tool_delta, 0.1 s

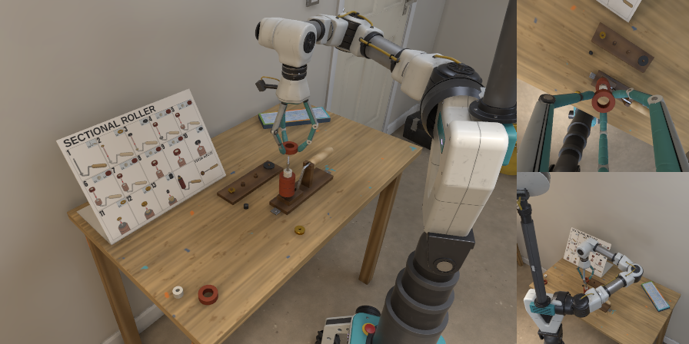R 88 571 889, 0 100 0, 68 0 74, 40, tips 0 -25 198, 23 14 199, -23 14 199. Base. Camera 1555, 0 59 80, 100 -1 0

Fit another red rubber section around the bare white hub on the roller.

R500500528500501500485t500521494i470482489m531483488 B500500500
